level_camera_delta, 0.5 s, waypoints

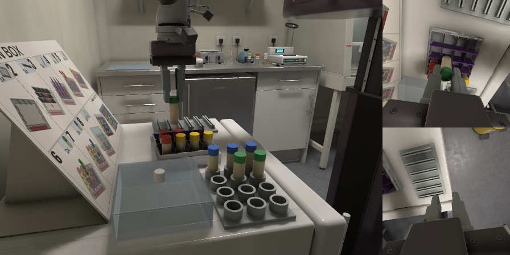R -35 74 822, 0 100 0, -20 0 98, 22. L -42 133 575, 0 100 -1, 97 0 26, 21. Base. Camera 276, 0 34 94, 100 0 0

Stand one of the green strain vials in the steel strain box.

R500500500 L502532502500500500496 B500500500
